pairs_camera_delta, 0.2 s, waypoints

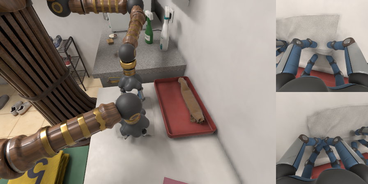R -14 178 629, 5 48 88, 67 -67 33, 7, tips 0 -14 174, 6 -2 171, 3 12 174, -8 2 172. L -28 55 736, 7 82 56, -76 -32 57, 52, tips 0 36 175, 36 0 176, 0 -36 176, -35 0 176. Base. Camera 1419, -5 -68 -74

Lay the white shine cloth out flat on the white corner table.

R: position x=+0 y=+2 z=+2 rotation rx=-0.6 ry=-0.3 rz=+0.4 grip=-7 thumb thumb_x=+0 thumb_y=+10 thumb_z=-6 index index_x=-13 index_y=+2 index_z=-8 middle middle_x=-3 middle_y=-19 middle_z=-12 ring ring_x=+14 ring_y=-2 ring_z=-10 | L: position x=+0 y=+1 z=+3 rotation rx=+0.2 ry=-0.2 rz=+0.2 grip=+22 thumb thumb_x=+0 thumb_y=+12 thumb_z=+4 index index_x=+10 index_y=+0 index_z=+3 middle middle_x=+0 middle_y=-10 middle_z=+3 ring ring_x=-11 ring_y=+0 ring_z=+3 | base forward=+0 left=+0 turn_left=+0.0
